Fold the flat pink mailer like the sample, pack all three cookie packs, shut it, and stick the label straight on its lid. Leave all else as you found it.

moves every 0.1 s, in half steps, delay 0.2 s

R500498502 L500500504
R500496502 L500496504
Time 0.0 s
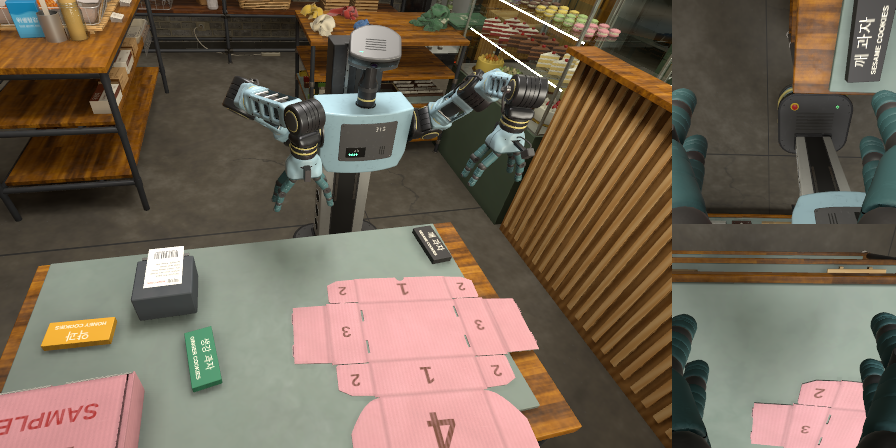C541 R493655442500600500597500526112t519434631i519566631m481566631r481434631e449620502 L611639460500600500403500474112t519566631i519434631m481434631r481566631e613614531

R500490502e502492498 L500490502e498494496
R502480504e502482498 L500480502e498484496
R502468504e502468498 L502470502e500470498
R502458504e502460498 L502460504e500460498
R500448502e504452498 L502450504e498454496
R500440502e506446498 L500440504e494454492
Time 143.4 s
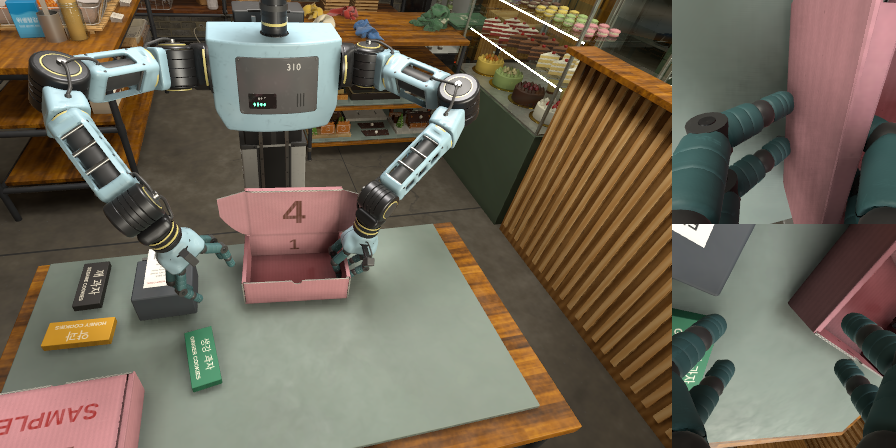C541 R449661381532594516561467572076t519454631i519546631m481546631r481454631e383584427 L523685415478598497404478485005t518521630i519499628m481498629r481520630e579595468

R498568430486550529500e576548474
R504560434491558516500
R505548448496554508500
R504532464498540504500
R503518482498524502500
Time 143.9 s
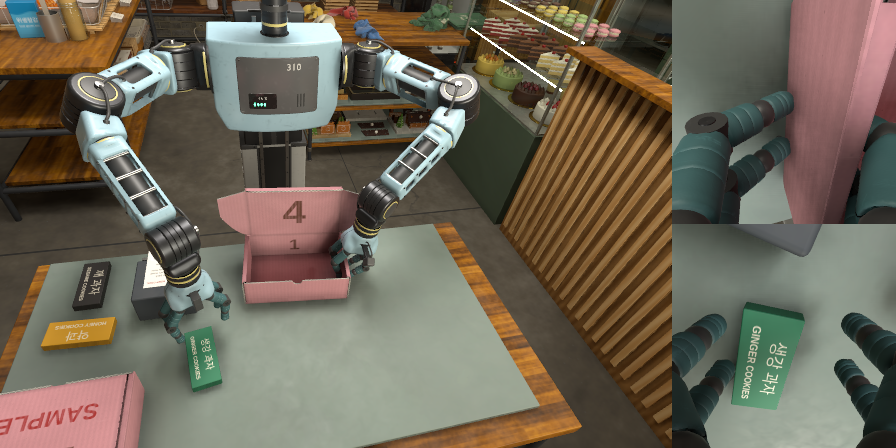C541 R447677365503600498583498556076t519454631i519546631m481546631r481454631e399591420 L523685415478598497404478485005t518521630i519499628m481498629r481520630e579595468

hold
hold
hold
R498510504t500504500i500496500m500495500r500504500
R498520504500502500500
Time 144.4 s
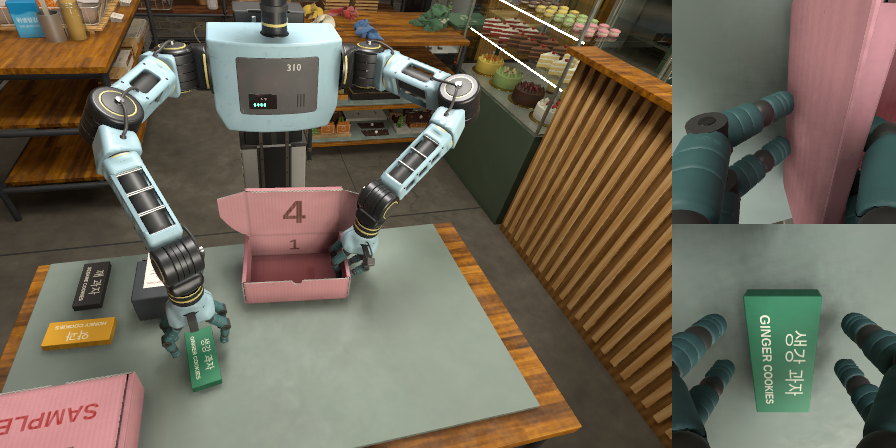C541 R447681360501600497592500539076t519454631i519546631m481546631r481454631e405595419 L523685415478598497404478485005t518521630i519499628m481498629r481520630e579595468

R498528504t500505500m500495500
R498530504t500505500i500496500m500495500r500504500
R498522504500502498500t500505500i500496500m500495500r500504500
R498512504t500505500i500496500m500495500r500504500
Rt500505500i500496500m500495500r500504500
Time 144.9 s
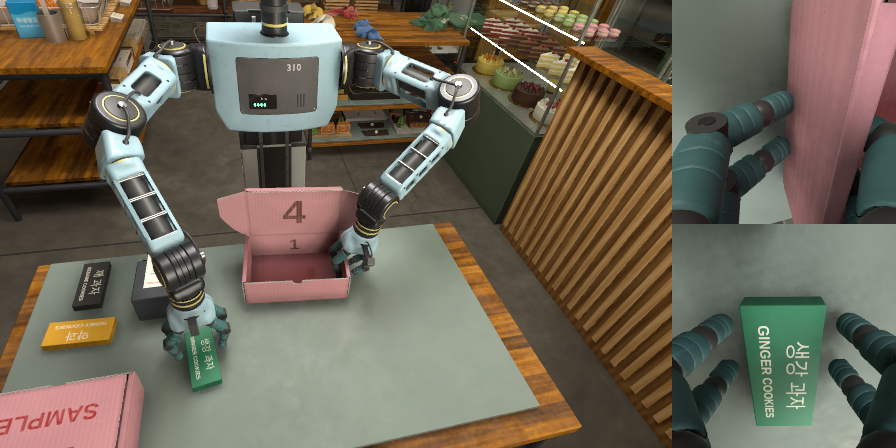C541 R447685360501600497592500538066t519460631i519542631m481541631r481458631e406598419 L523685415478598497404478485005t518521630i519499628m481498629r481520630e579595468

Rt500505500i500496500m500495500r500505500
Rt500505500i500495500m500495500r500505500
Rt500505500i500495500m500495500r500505500
R500492502t500501500i500495500m500501500r500505500
R500482502i500495500m500501500r500500499
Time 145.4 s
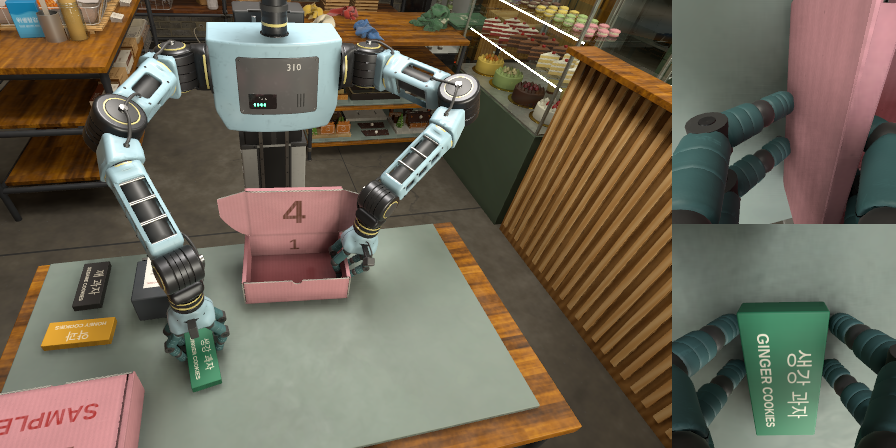C541 R447687360501600497593500538055t519465631i519537631m481535631r481464631e406599419 L523685415478598497404478485005t518521630i519499628m481498629r481520630e579595468

R500464502t500502499i500497499m500496499r500503499
R500452502t500507498i500491498m500489498r500510498
R500458502t500511498i500485497m500483497r500517497
Rt500512498i500483497m500482497r500518497
hold
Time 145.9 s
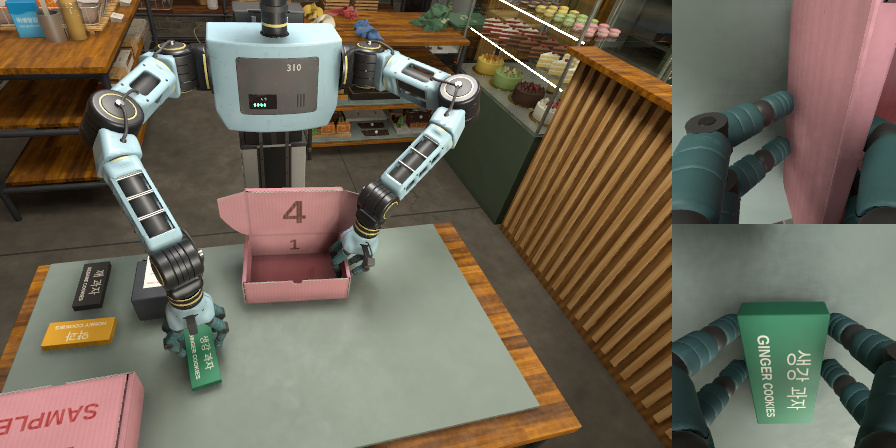C541 R447682360502600497593500538051t519466631i519534631m481534631r481466631e405596419 L523685415478598497404478485005t518521630i519499628m481498629r481520630e579595468

hold
hold
R498476506500492500500
R495450512500484500500
R495422518498470500500
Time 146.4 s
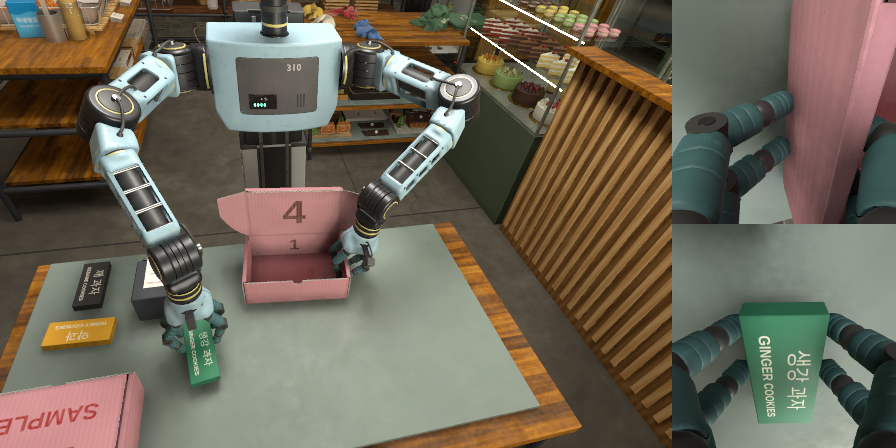C541 R447679360502600497593500538048t519468630i519532631m481532631r481468631e404595419 L523685415478598497404478485005t518521630i519499628m481498629r481520630e579595468

R495406524498458500500
R498416528500448500500
R500436532502440500500
R504464536502432500500
R506482538500428500500
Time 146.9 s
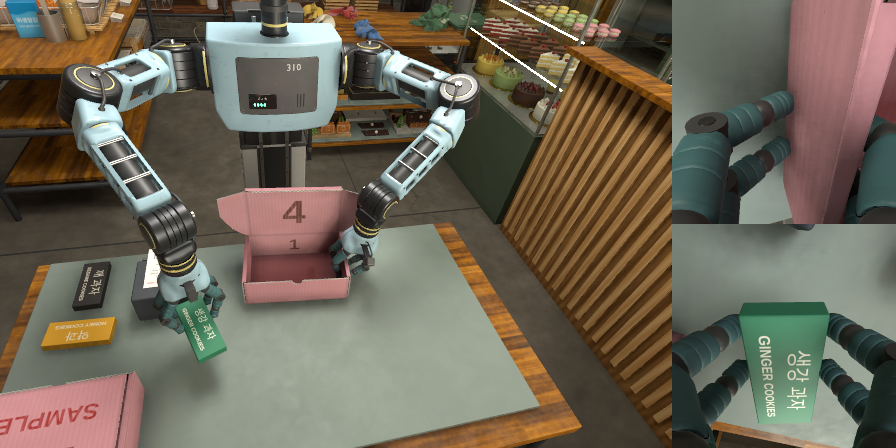C541 R446664364502600497579500561048t519468630i519532631m481532631r481468631e398586421 L523685415478597497404478485005t518521630i519499628m481498629r481520630e579595468

R506494540500426500500
R506498540500424500500
R508498540500424500500e490496503
R508498539500424500500
R508500539500426500500
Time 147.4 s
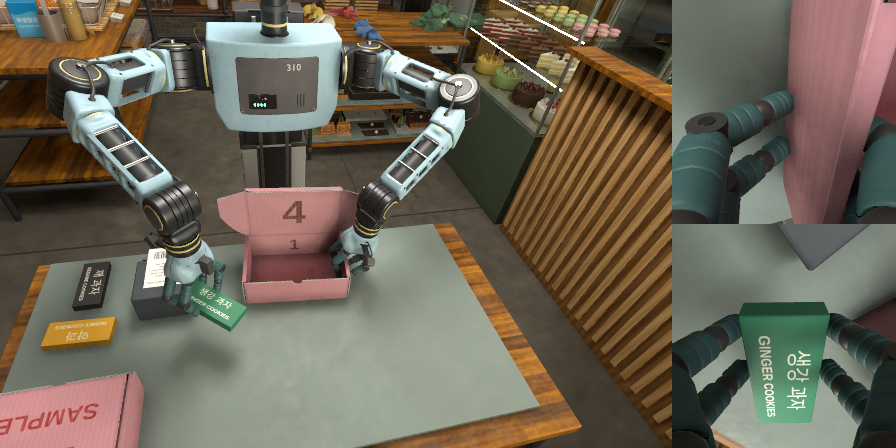C541 R448661372503600499537500593048t519468630i519532631m481532631r481468631e392584423 L523685415478598497404478485005t518521630i519499628m481498629r481520630e579595468

R508500540500424500500
R508500540500424500500
R508500540500424500500
R508500540502426500500
R508500540502426500500
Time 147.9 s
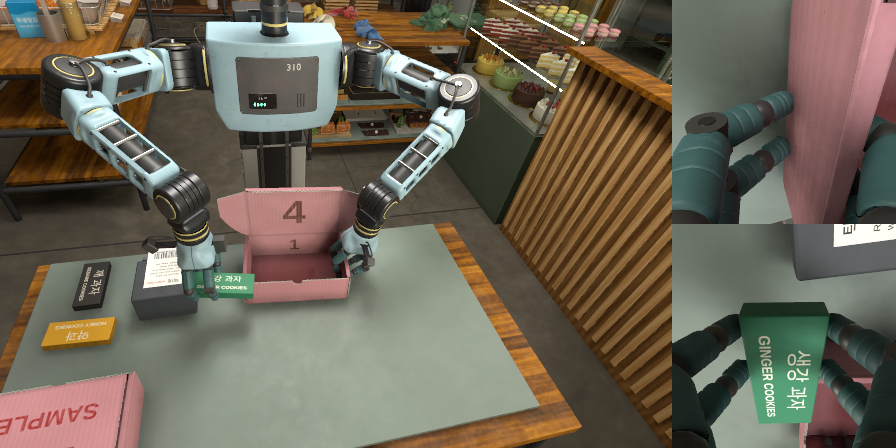C541 R450661380503600500481500598048t519468630i519532631m481532631r481468631e389584424 L523685415478598497404478485005t518521630i519499628m481498629r481520630e579595468

R508500540500424500500
R508500540500424500500e496498502
R510500541500424500500e498496502
R514500539500426500500
R530502538500426500500
